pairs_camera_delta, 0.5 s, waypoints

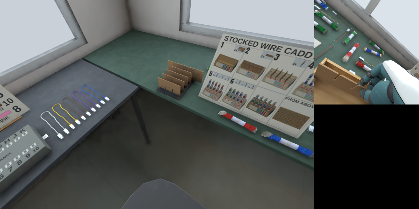R 729 94 354, 11 65 75, 63 -63 45, 0, tips 16 40 124, 28 51 125, 4 53 125, -10 41 58, -20 38 54. Base. Head 37 44. Camera 1321, -9 -64 -77

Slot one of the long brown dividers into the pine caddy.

position x=+1 y=+4 z=+5 rotation rx=-0.4 ry=+0.1 rz=+0.0 thumb thumb_x=+4 thumb_y=+33 thumb_z=-17 index index_x=-9 index_y=-14 index_z=-7 middle middle_x=+1 middle_y=-13 middle_z=-7 ring ring_x=+0 ring_y=+0 ring_z=+0 little little_x=+1 little_y=+0 little_z=+0 | base forward=+0 left=+0 turn_left=+0.0
